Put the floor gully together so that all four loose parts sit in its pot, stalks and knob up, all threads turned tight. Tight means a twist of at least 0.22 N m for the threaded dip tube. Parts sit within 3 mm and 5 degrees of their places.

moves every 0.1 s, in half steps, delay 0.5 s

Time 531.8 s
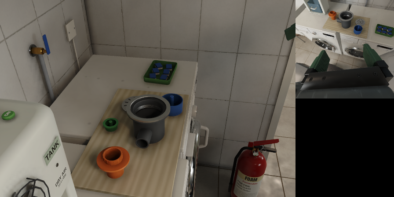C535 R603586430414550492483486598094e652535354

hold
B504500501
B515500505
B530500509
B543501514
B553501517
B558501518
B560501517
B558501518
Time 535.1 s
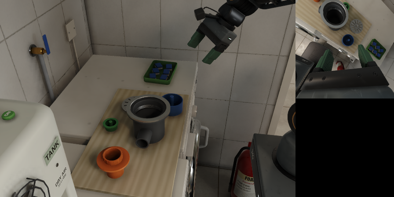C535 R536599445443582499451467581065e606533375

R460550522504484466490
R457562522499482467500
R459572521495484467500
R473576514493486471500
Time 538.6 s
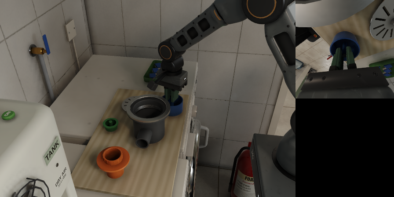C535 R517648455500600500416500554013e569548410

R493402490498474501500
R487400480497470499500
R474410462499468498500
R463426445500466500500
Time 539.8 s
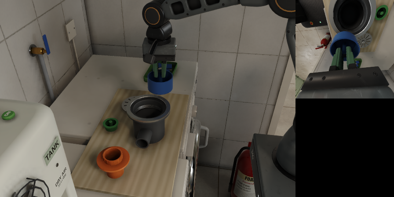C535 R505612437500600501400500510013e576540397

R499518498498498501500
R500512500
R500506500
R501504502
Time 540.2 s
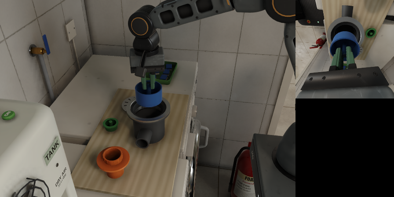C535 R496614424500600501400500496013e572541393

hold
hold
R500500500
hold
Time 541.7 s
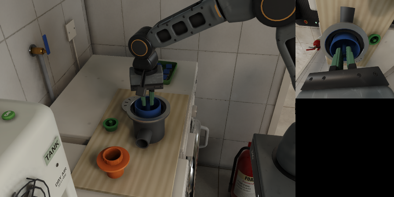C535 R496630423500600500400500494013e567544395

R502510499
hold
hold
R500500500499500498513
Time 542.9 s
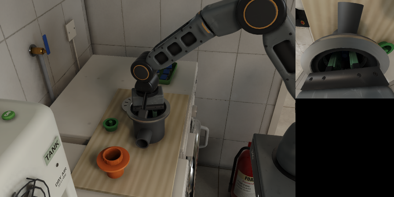C535 R496646423500600500400500494026e560548397

R500458500500500500506
R499430498
R496416493500496500530
R480430470500482500500
R464460443500468500526
R451486420499462498500
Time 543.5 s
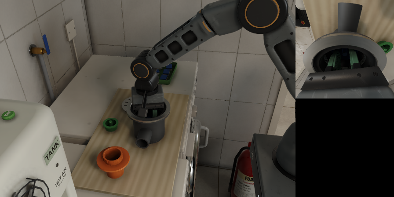C535 R496643423500600500400500494026e561548397

R445496409500460500514
R443500406500460500500
R442502407500462500508
R444504410500462500500
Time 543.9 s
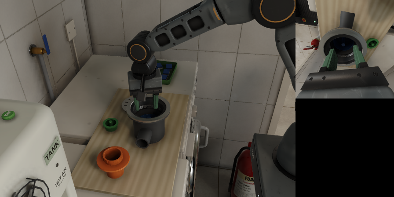C535 R493628419500600500401500485050e566544394

R447508415498462501500
R462520437498468501500
R476534461498474501500
R490534482498480501500
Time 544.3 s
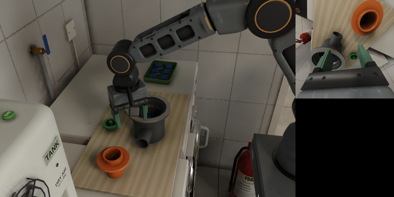C535 R482627400500600501410500457073e560546388

R498528494500488500500
R499520498500494500500
R500514500
R500508500
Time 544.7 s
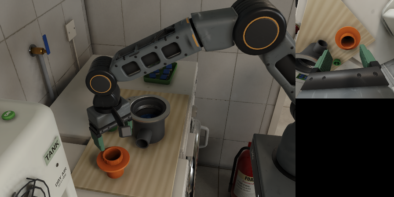C535 R472630384500600501423501436076e552552382

R501506502
hold
hold
R500500500
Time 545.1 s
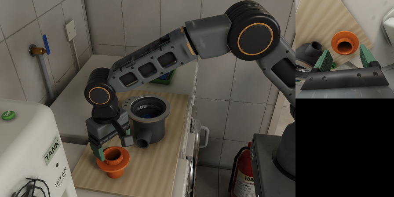C535 R471636382500600500429500430076e550554381

hold
hold
R498514501500500500493
R497528502500500500489
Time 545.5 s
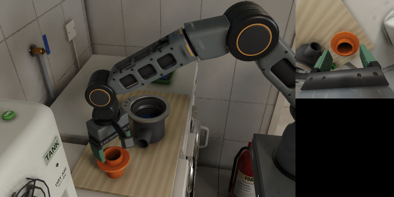C535 R471637383500600500429500430076e549555381

R497534502
R498528501
R501516502
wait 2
R500500500500500500476
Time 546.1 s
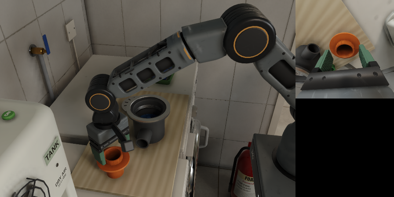C535 R471641383500600500429500430068e548556381

hold
hold
hold
hold
hold
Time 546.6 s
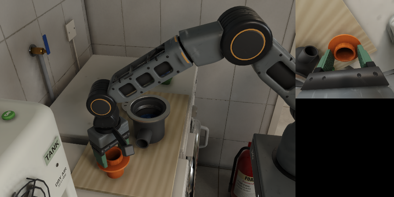C535 R471644383500600500429500430065e547557381

hold
hold
R500480500500498500500
R500456500500494500500
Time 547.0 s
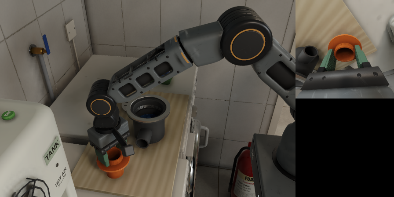C535 R471644383500600500429500430053e547557381

R502428503498486501500
R506412508500476500500
R513402523500470500500
R523402538500466500500
R535416559500464500500
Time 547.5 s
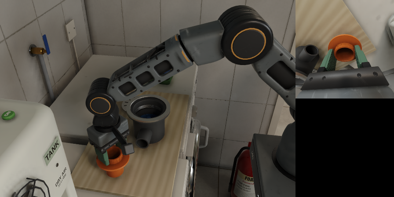C535 R471641383500600500430500429052e547557381

R544434572500464500500
R552458583499466498500
R556474590499468498500
R558488593500470500500
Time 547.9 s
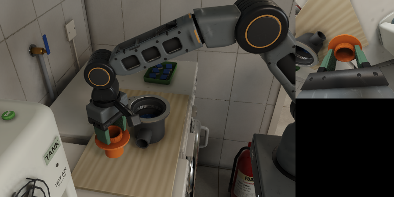C535 R473622386500600500444500417052e553551382

R557498592500472500500
R549506580502476499500
R538510563502480499500
R522518536500486500500
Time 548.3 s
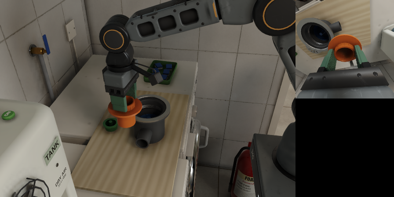C535 R483610402500600500467500406052e563544387

R510524515500492500500
R502522503
R500514500
R500508500
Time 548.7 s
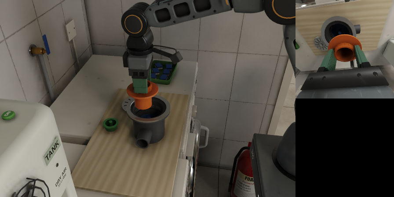C535 R494610420500600500486500401052e571541392

hold
R500502500
hold
hold
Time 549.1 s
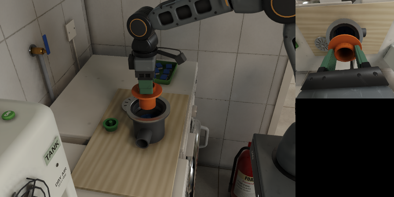C535 R496614424500600500492500400052e572541393

hold
R500520500
R500542500500498500500
R500558500
R500562500
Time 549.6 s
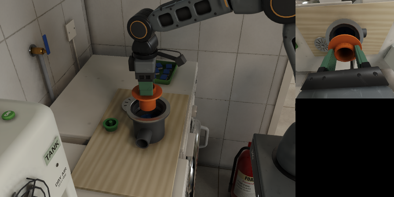C535 R496615424500600500492500400052e571541393

R503552501
R502536499
R500526500
R500524500
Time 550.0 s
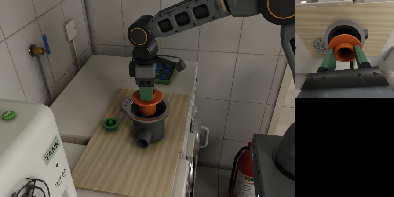C535 R496621424500600500492500400052e570542394

R500526500
R500524500
R500520500
R500516500
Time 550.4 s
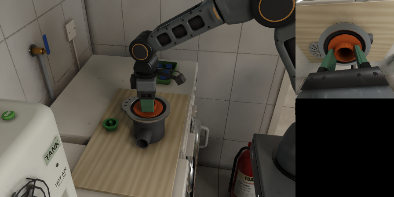C535 R496631424500600500492500400052e567544395

hold
hold
R499506498500546500500
R500506500500590500500
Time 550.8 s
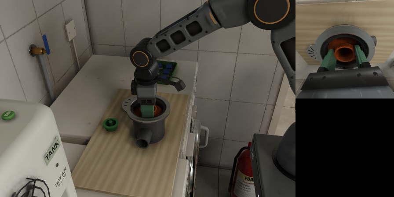C535 R496636424500600500492500400052e565545396

R500504500500608500500
R500504500500608500500
R500504500500610500500
R500504500502610499500
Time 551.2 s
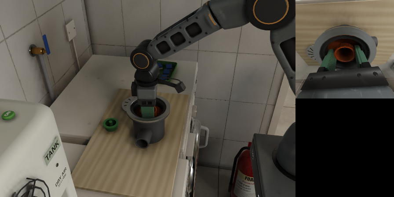C535 R496637424500600500489500401052e564545396

R501504502502610499500
R501504502501610497500
R501504502501610497500
R503504501501610497500
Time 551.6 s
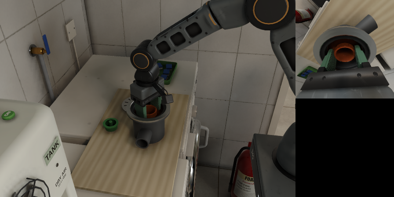C535 R496637424500600500423500437052e564545396

R504504502501610497500
R504504502501610497500
R504504502501610497500
R504504502501610497500
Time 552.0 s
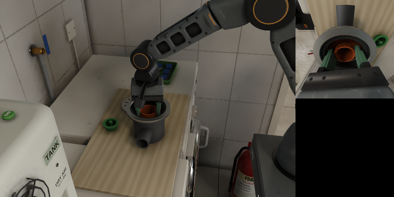C535 R496637423499600500401499512052e564545396

R506504501499610496500
R506504501499602496500
R506504501499564496500
R504504499499526498500
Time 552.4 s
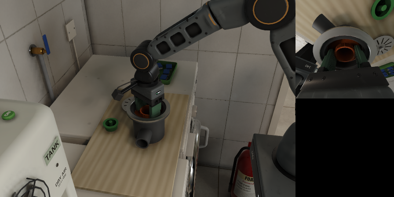C535 R496637424499600500440499580052e564545396

R504504499499506498500
hold
R500500500500500500500
hold
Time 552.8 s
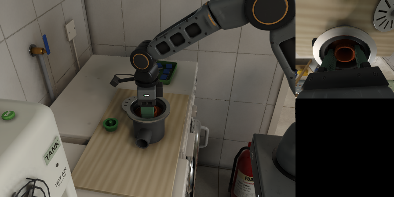C535 R496637424499600501509499600052e564545396

hold
hold
R500500500500500500510
R500500500500500500507
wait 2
R500500500500498500500
R503500501499464498500
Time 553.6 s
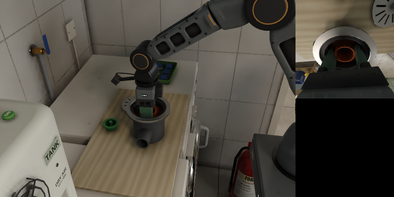C535 R496637424499600501514499599052e564545396

R504502499499420498500
R504502499499398498500
R502500499498392501500
R500500500498390501500
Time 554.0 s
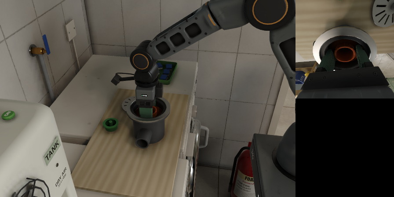C535 R496637424499600501514499599059e564545396

R501500502500390500500
R500500500500392500500
R500500500498392501500
R500500500498392501500
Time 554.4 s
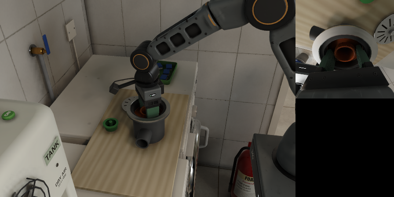C535 R496638424500600500458500591059e564545396

R500500500500392500500
R500500500500414500500
R500500500500444500500
R500500500500460500500
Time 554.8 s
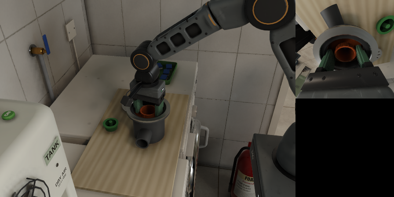C535 R496638424500600500405500533059e564545396

R500500500500464500500
R500500500499464498500
R500500500499464498500
R500500500500466500500
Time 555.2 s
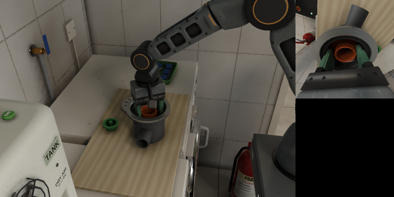C535 R496638424500600500406500465059e564545396

R500500500498466501500
R500500500498464501500
R500500500500464500500
R500498500500464500500
